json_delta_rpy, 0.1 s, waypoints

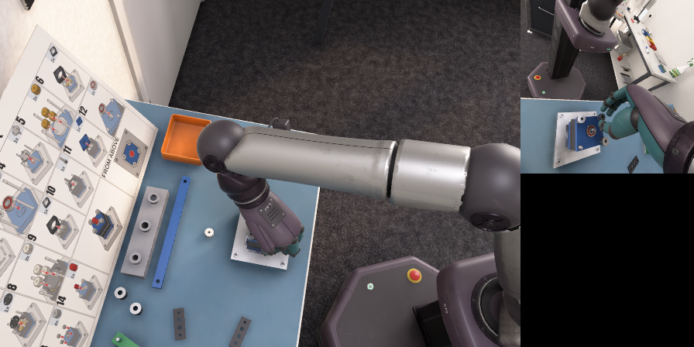R 449 -214 118, 0 0 -100, -56 83 0, 15, tips 15 31 124, 24 62 126, 6 61 125, -10 43 56, -22 42 51. Base. Camera 584 14 925, -15 -40 -91, -97 24 6

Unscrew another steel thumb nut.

{"arm": {"position": {"x": 0.0, "y": 0.2, "z": 3.5}, "rotation": {"roll": 0.1, "pitch": 0.0, "yaw": -22.7}, "thumb": {"thumb_x": 0.1, "thumb_y": -0.6, "thumb_z": 0.0}, "index": {"index_x": 0.0, "index_y": 0.5, "index_z": 0.0}, "middle": {"middle_x": 0.0, "middle_y": 0.5, "middle_z": 0.0}, "ring": {"ring_x": -0.1, "ring_y": -0.9, "ring_z": 1.3}, "little": {"little_x": 0.9, "little_y": -1.4, "little_z": 1.4}}, "base": {"forward": 0.0, "left": -0.1, "turn_left": 0.0}}
